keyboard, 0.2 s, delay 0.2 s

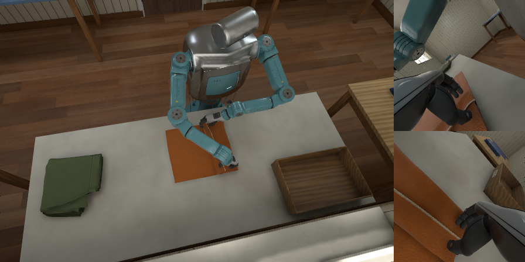R 189 1174 376, -26 96 -11, 94 28 18, 40, tips 15 20 124, 21 74 125, 4 75 125. L 90 1175 630, -30 95 -7, 93 31 19, 42, tips 15 -18 124, 21 -75 125, 4 -75 125. Base. Camera 1208, 2 89 45, 100 -3 0

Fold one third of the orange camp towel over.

R> d2 r6 l1 x6 thumb -1 -4 1 index 0 3 1 middle 0 1 1 L> d2 r6 x4 thumb 0 6 1 index 0 -4 2 middle 0 -1 1
